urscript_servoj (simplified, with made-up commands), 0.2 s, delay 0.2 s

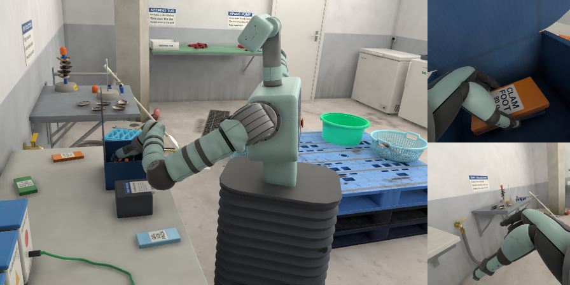R joints -39 115 -40 137 73 100 5, 266 -407 102, 73 52 -45, 66 -70 26, 61, tips 13 -11 103, 13 89 104, 5 37 63. L joints 57 27 -53 96 49 -110 150, 574 58 45, 29 -32 -90, -73 -68 0, 42, tips 13 0 104, 13 -71 105, 5 -38 53. Torso joints 232. Base. Camera -61 1278 668, 21 -91 -36, -97 -25 6
right: servoj([-0.6867, 2.0100, -0.7021, 2.3852, 1.2654, 1.7497, 0.0950])
right: rq_move(62)
right: set_thumb([0.013, -0.011, 0.103])
right: set_index([0.013, 0.089, 0.104])
right: set_middle([0.005, 0.037, 0.063])
left: servoj([0.9981, 0.4799, -0.9259, 1.6823, 0.8467, -1.9233, 2.6239])
left: rq_move(122)
left: set_thumb([0.013, 0.000, 0.104])
left: set_index([0.013, -0.071, 0.105])
left: set_middle([0.005, -0.038, 0.053])
set_torso([0.232])
set_base([0.000, 0.000, 0.0000])

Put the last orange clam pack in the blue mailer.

right: set_thumb([0.013, -0.010, 0.103])
right: set_index([0.014, 0.089, 0.104])
left: servoj([1.0413, 0.4831, -0.8394, 1.7668, 0.9817, -2.0936, 2.6596])
left: rq_move(73)
left: set_thumb([0.013, 0.008, 0.104])
left: set_index([0.013, -0.085, 0.105])
left: set_middle([0.005, -0.038, 0.057])
set_base([0.000, 0.000, -0.0002])
